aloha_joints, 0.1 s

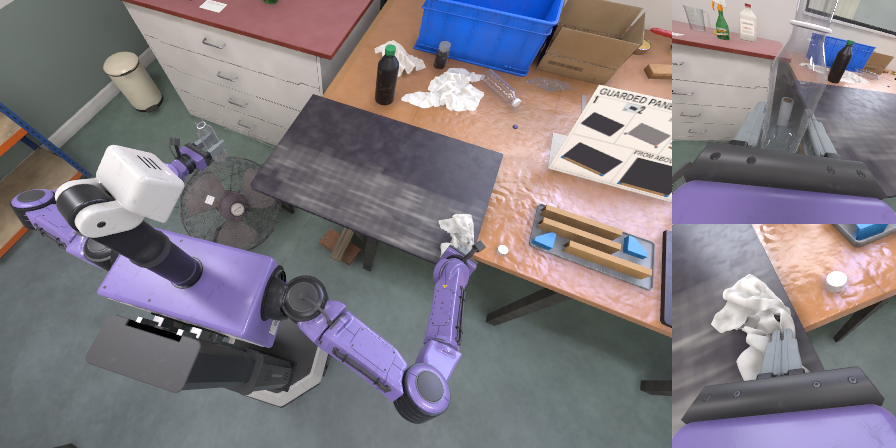R joints 91 118 66 109 42 29 35, 407 -641 856, 68 -31 -66, -41 -91 -1, 3. L joints 86 85 68 124 -49 30 114, 569 284 962, 94 -31 -14, -31 -95 0, 50. Torso joints 718. Base. Camera -50 -372 1823, 42 15 -90, 26 -96 -4
[1.509, 1.480, 1.182, 2.160, -0.863, 0.532, 1.997, 0.53, 1.584, 2.051, 1.157, 1.910, 0.731, 0.506, 0.612, 0.03, 0.718, 0.000, 0.000, 0.000]

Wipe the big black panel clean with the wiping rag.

[1.510, 1.477, 1.183, 2.159, -0.854, 0.533, 1.990, 0.47, 1.525, 2.178, 1.169, 2.034, 0.760, 0.484, 0.547, 0.00, 0.718, 0.000, 0.000, 0.000]
